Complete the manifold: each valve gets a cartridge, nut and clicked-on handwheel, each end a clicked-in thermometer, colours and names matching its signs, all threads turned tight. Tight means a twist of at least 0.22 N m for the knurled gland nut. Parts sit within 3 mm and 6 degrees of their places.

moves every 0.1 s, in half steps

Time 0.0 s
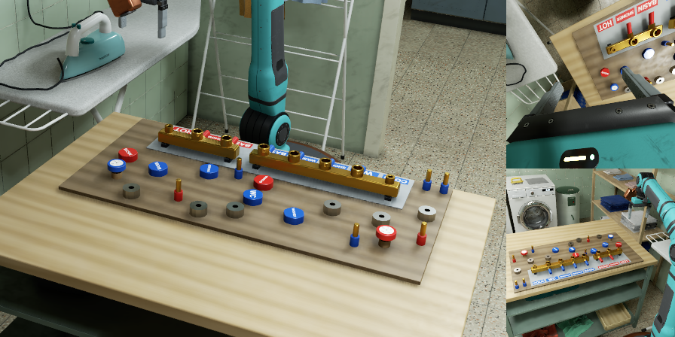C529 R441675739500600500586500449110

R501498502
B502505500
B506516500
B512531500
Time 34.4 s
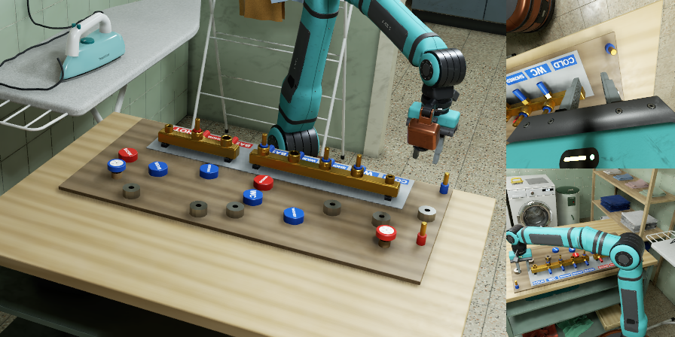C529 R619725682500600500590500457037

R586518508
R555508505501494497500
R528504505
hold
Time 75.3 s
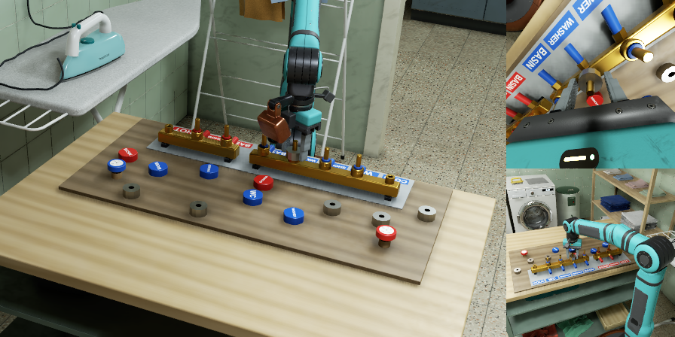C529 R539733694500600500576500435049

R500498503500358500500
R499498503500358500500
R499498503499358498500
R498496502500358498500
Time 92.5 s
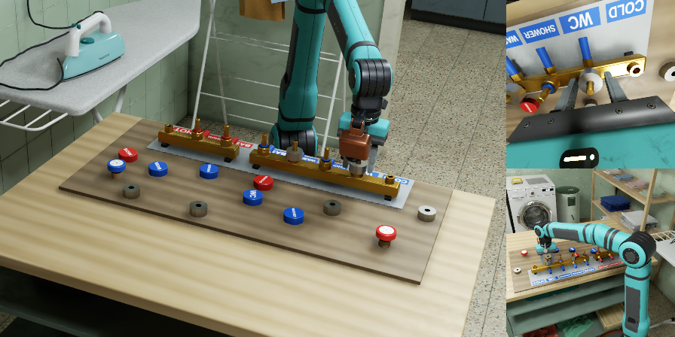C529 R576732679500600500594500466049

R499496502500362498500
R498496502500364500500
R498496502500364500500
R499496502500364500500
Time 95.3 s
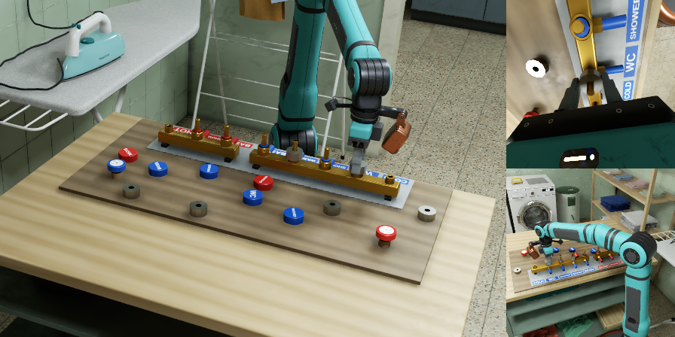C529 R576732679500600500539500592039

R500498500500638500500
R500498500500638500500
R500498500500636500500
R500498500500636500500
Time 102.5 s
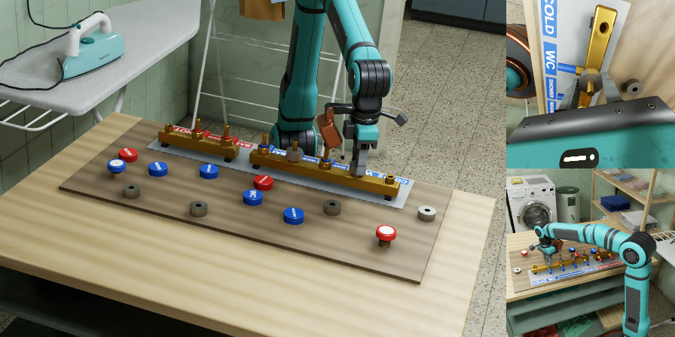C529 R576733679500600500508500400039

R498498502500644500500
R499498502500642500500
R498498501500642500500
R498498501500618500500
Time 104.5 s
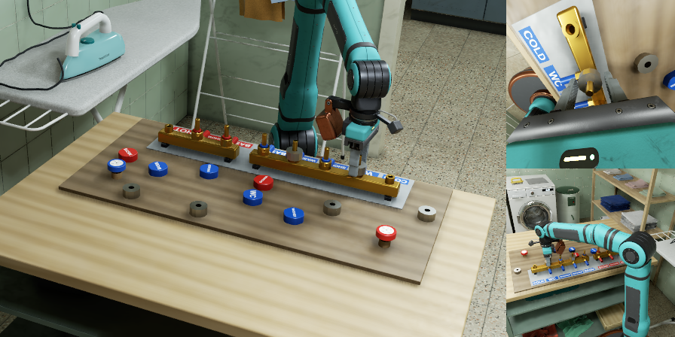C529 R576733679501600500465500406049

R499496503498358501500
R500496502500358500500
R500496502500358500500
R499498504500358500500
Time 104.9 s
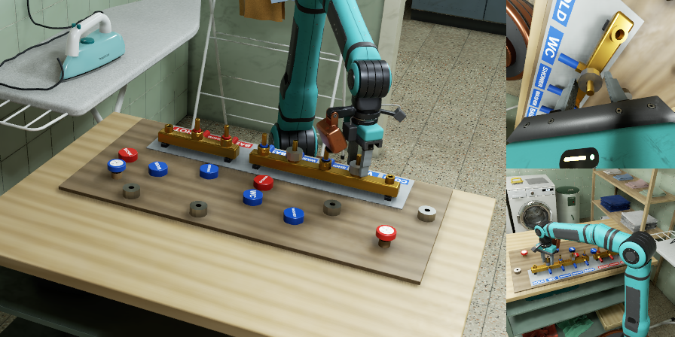C529 R576733679500600500546500411049

R498498504500358500500
R500498503498358499500
R500496503499358498500
R499496503499358498500
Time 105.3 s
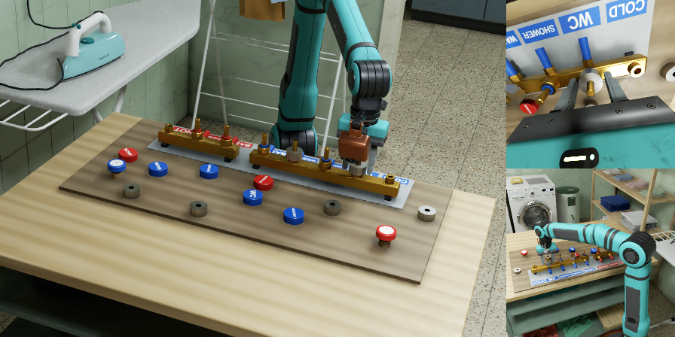C529 R576733679500600500597500475049

R499496502498358500500
R500498502498358500500
R500498502500358500500
R499498502500358500500
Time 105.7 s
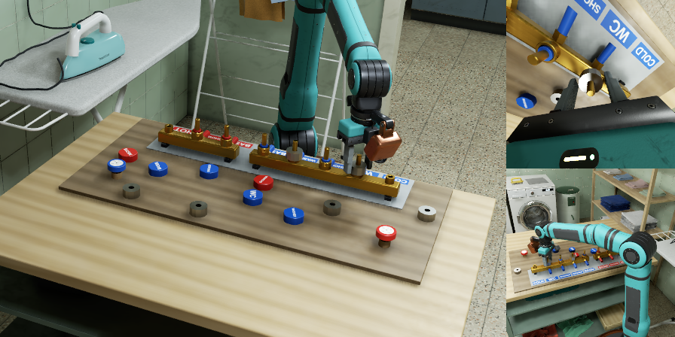C529 R576733679500600500589500547049

R499498502500360500500
R500496503500366500500
R499496503500406500500
R499496503500450500500
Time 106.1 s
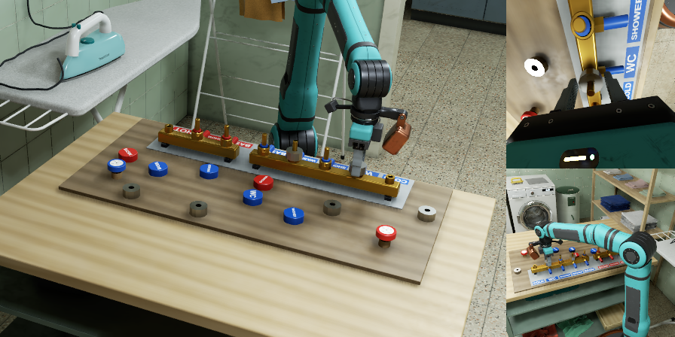C529 R576733679500600500521500598049

R498498502
R498498502500496500460
R500498502500500500460
R500498502500500500461
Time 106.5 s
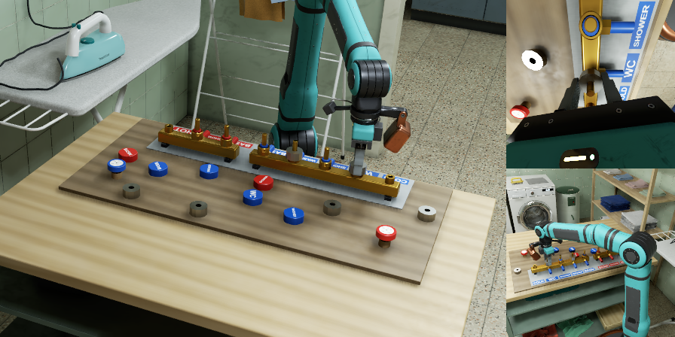C529 R576733679500600500514500599039

hold
R500498502500508500500
R500498502500546500500
R500498502500590500500
R500498502500624500500
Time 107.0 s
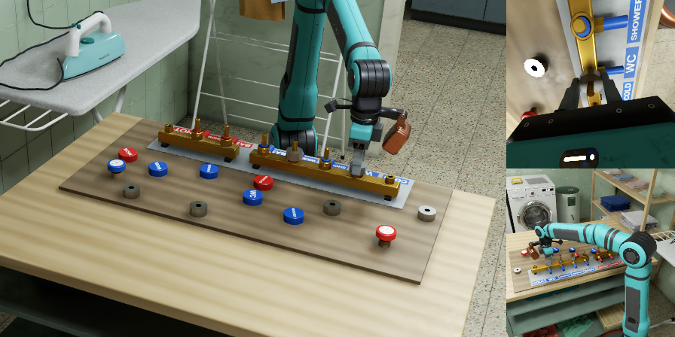C529 R576733679500600500535500594039

R500498500500638500500
R498498501500642500500
R499498501500642500500
R499498502500642500500
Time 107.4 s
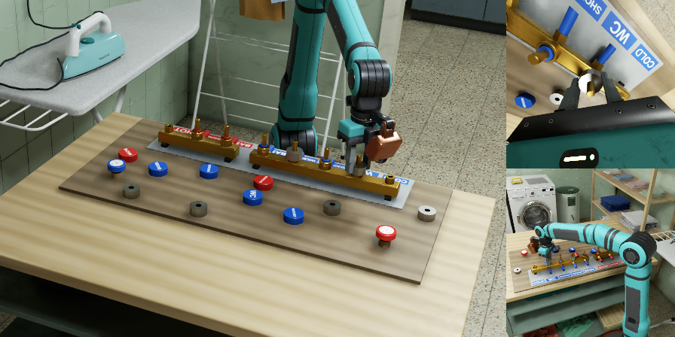C529 R576733679500600500592500539039

R500498500500642500500
R500498500500642500500
R498498500500642500500
R498498500500644500500
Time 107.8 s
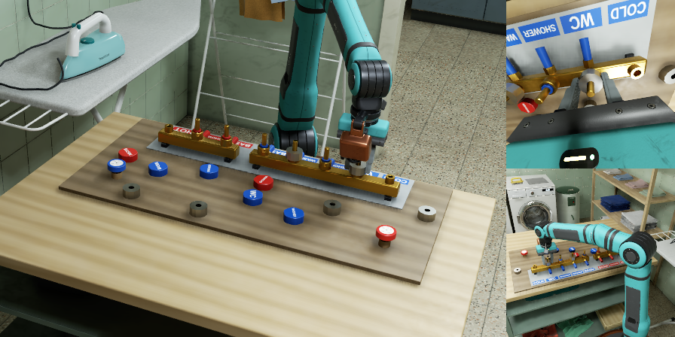C529 R576733679500600500591500458039

R498498501500644500500
R498498501500642500500
R497498500500642500500
R497498501500642500500
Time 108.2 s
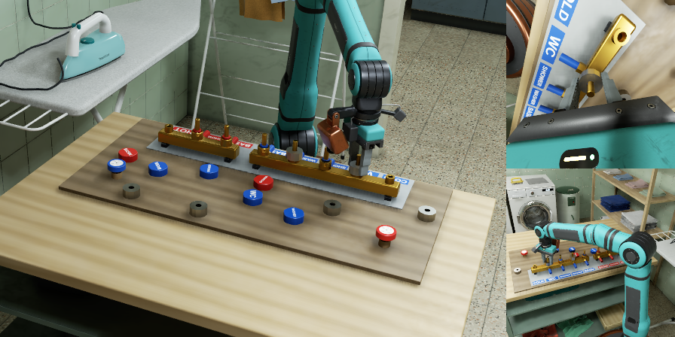C529 R576733679500600500540500408039

R497498501500642500500
R498498502500642500500
R498498502500634500500
R497498503500596500500
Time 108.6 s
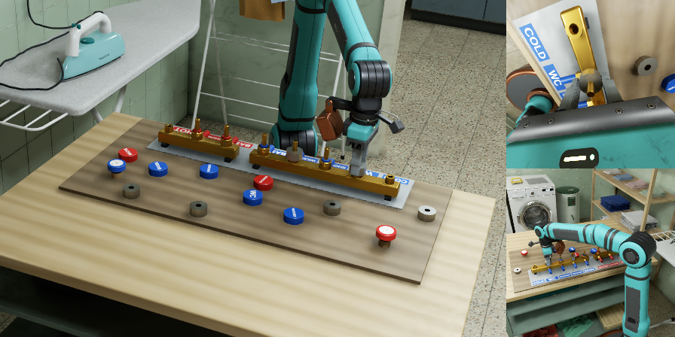C529 R576733679500600500451500413039

R497498502500552500500
hold
hold
hold
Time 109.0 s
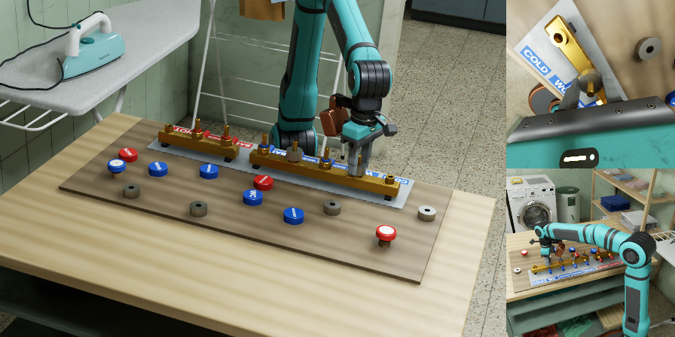C529 R576733679500600500434500425039

hold
R497498503500504500517
hold
hold
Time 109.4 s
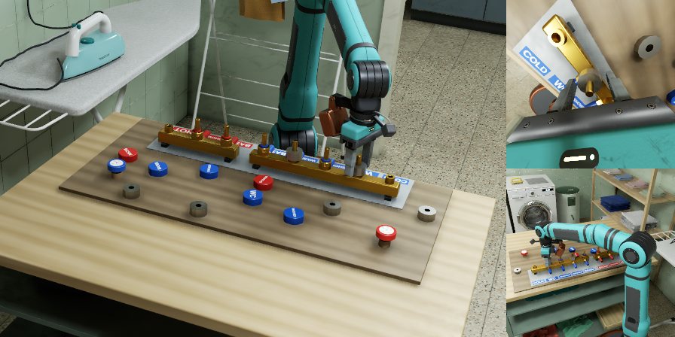C529 R576733679500600500432500426056

hold
R500480503
R500452503
R501426501500488500500
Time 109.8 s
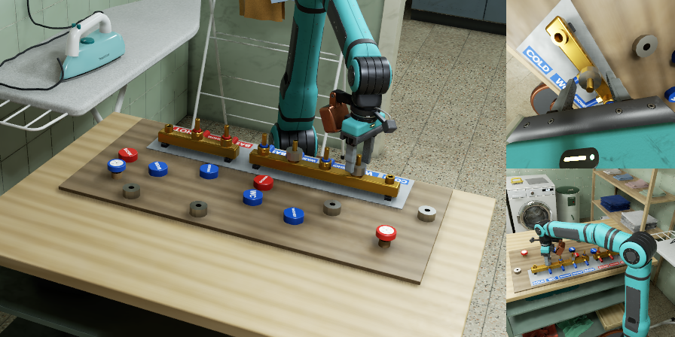C529 R576729679500600500432500426056

R507414499500468500500
R519426488500440500500
R540454473500414500500
R563484458500394500500
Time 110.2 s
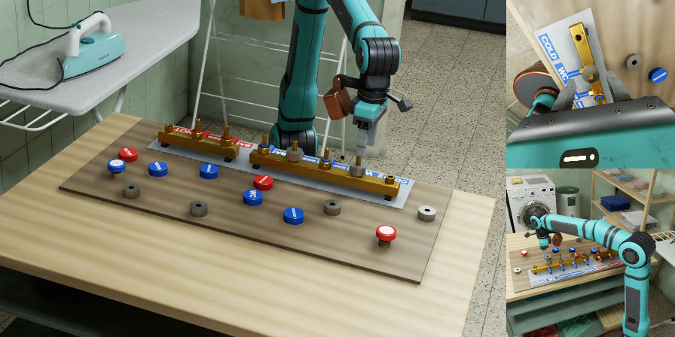C529 R580718676500600500463500407056

R580508445500382500500
R589522440498376501500
R592532439498372498500
R591538438498370498500
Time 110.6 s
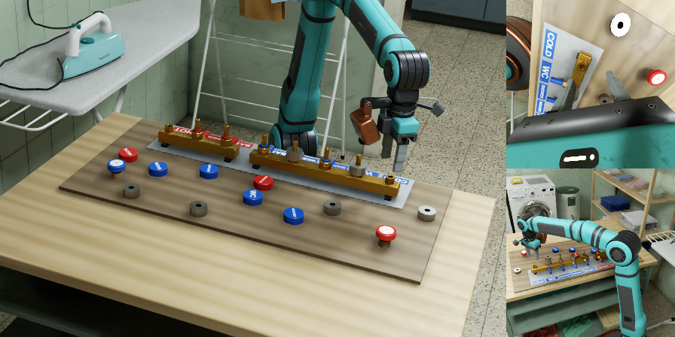C529 R593721667500600500526500403056

R591542439501368498500
R584544441498370499500
R577542448498374499500
R562536458499382499500
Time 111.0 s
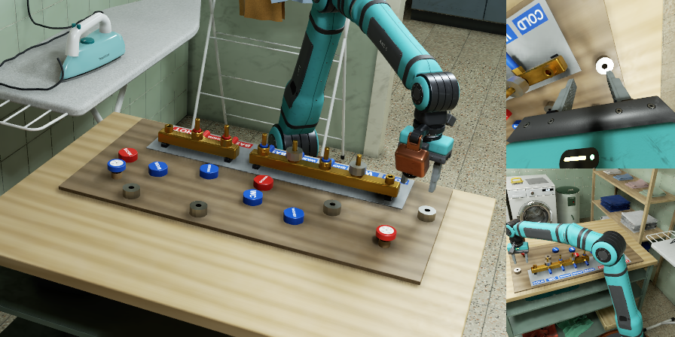C529 R608729657500600500586500449056

R547526469499390498500
R529516480499414498500
R514506491498448498500
hold
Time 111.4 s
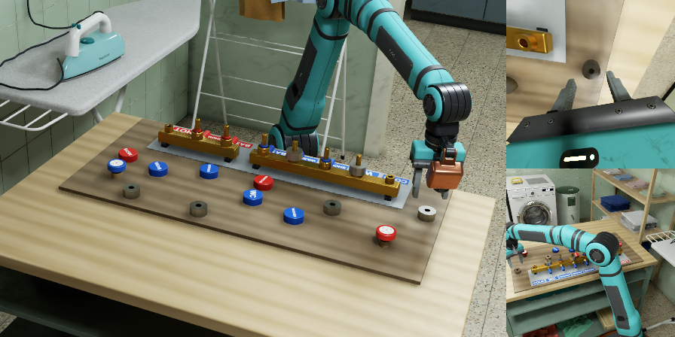C529 R614733652500600500600500502056

hold
R500498502500500500500
hold
hold
R500518504
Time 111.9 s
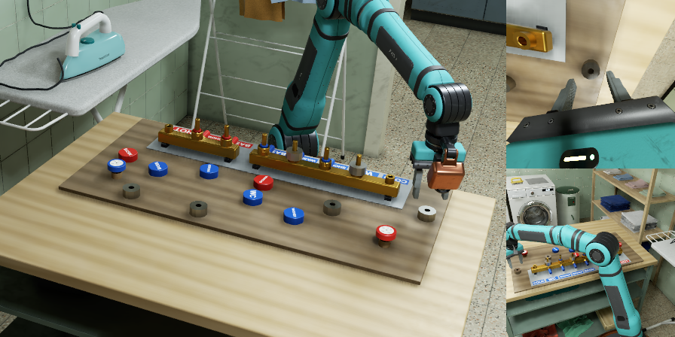C529 R615733652500600500600500503056

R500540504
R500556504
R500558502
R498546502
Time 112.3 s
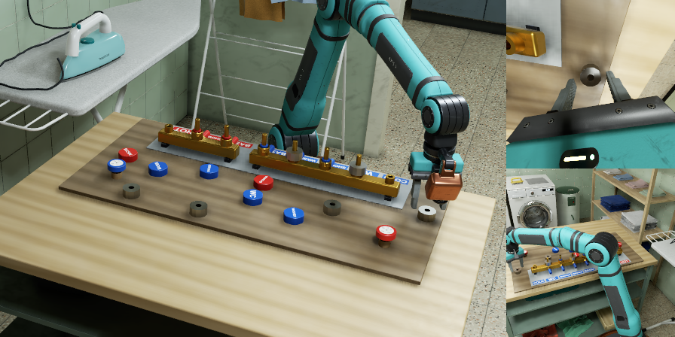C529 R615742652500600500600500502056

R498530502
R498514502
hold
R500498502
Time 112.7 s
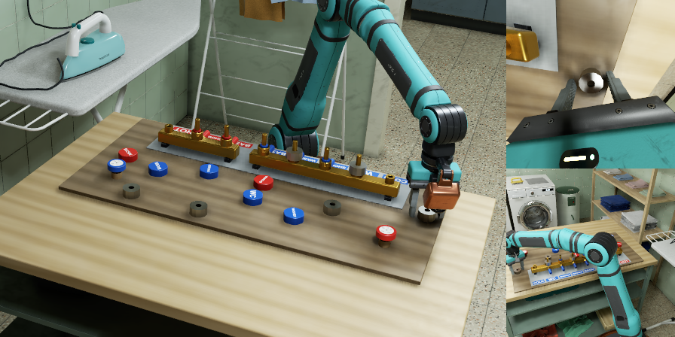C529 R614746652500600500600500502056

R500496502500500500460
R500496502500500500460
R500496502500500500460
R500496502500500500490
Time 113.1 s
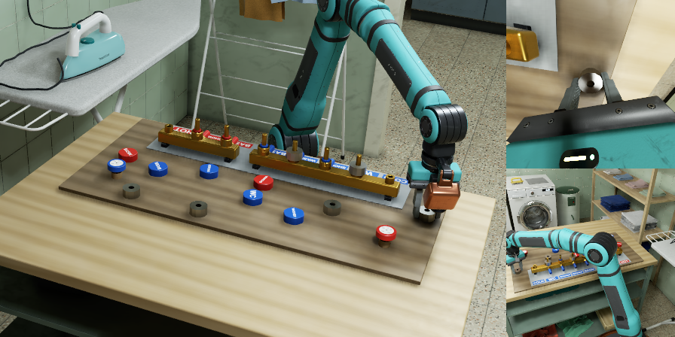C529 R615746652500600500600500502039

R500496504500500500490
R500496504500500500490
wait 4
R498468502500494500500
R496442504498484500500
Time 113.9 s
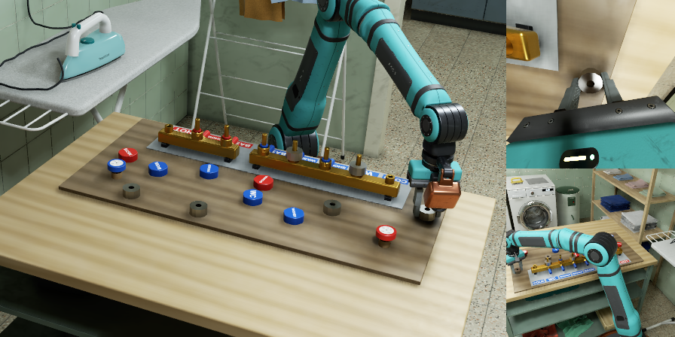C529 R615744652500600500600500504039

R484422512498454500500
R469420522500424500500
R445424536500398500500
R427428545500386500500
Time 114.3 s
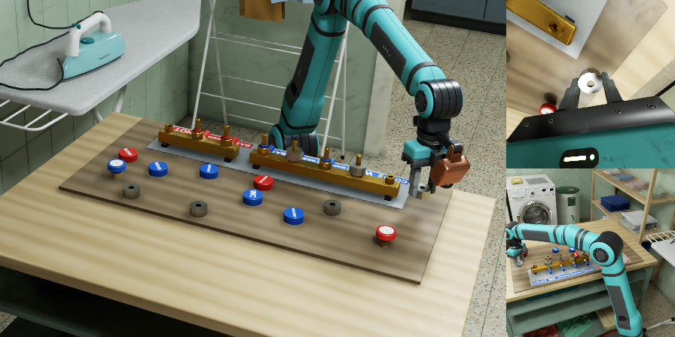C529 R609731656500600500588500547039

R411434556500380500500
R408440557500378500500
R406448560501374501500
R405452560501374502500
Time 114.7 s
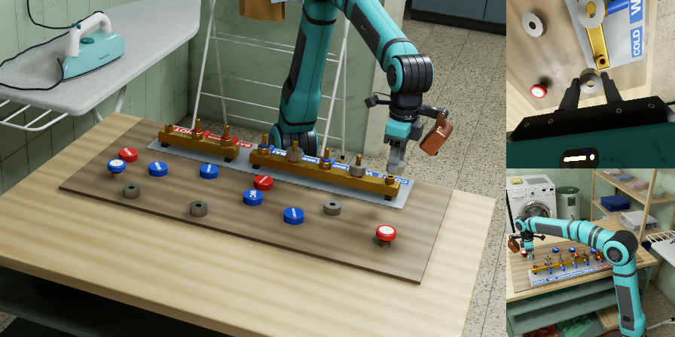C529 R595723664500600500544500590039

R404460560501374502500
R404470561500376500500
R402482562500376500500
R399490561500378500500
